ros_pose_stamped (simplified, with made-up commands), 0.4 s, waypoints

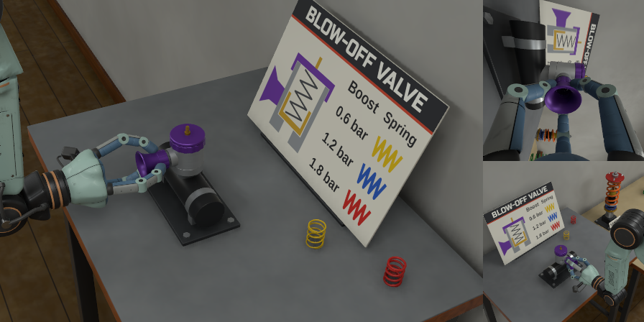R 552 10 113, 100 -10 -1, -3 -41 91, 25, tips 0 -21 145, 18 10 145, -17 9 145. Base. Camera 154 -800 857, 45 63 -63, 83 -55 5
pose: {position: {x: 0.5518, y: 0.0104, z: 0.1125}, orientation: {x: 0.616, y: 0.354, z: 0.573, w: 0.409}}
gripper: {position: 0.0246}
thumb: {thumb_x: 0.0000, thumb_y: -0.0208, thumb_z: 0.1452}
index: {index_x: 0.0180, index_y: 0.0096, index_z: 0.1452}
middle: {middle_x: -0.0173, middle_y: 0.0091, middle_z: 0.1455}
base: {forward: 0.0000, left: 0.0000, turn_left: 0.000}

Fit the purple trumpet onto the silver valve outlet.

pose: {position: {x: 0.5541, y: 0.0124, z: 0.1121}, orientation: {x: 0.708, y: 0.060, z: 0.693, w: 0.126}}
gripper: {position: 0.0099}
thumb: {thumb_x: 0.0000, thumb_y: 0.0024, thumb_z: 0.1330}
index: {index_x: -0.0083, index_y: -0.0076, index_z: 0.1273}
middle: {middle_x: 0.0084, middle_y: -0.0073, middle_z: 0.1274}
